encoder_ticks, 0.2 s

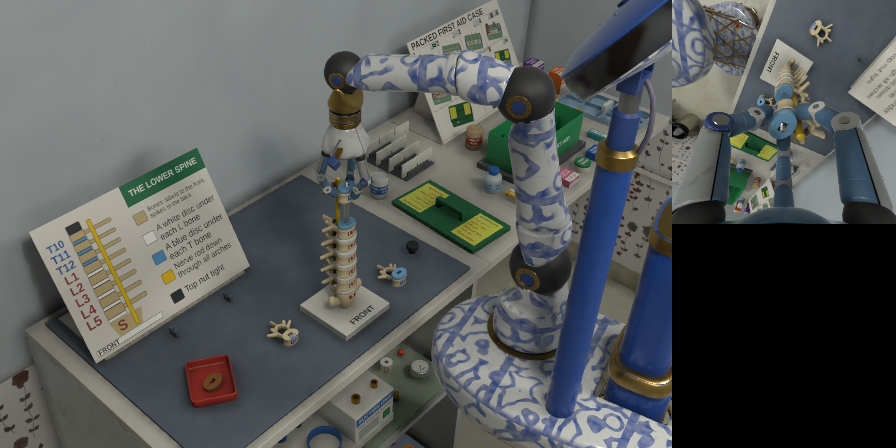R joints 4 6 12 95 -1 80 20, 452 44 1135, -1 0 -100, 98 -21 -1, 30, tips 0 -22 146, 21 11 146, -21 11 146. Torso joints 521. Base. Camera -268 1214 2102, 43 -67 -61, -85 -53 -1
2099,2119,2184,3127,2034,2954,2271,30,0,-22,146,21,11,146,-21,11,146,521,0,0,2048

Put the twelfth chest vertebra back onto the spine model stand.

2098,2125,2183,3182,2032,2893,2272,15,0,-15,143,11,5,142,-12,6,142,521,0,0,2048
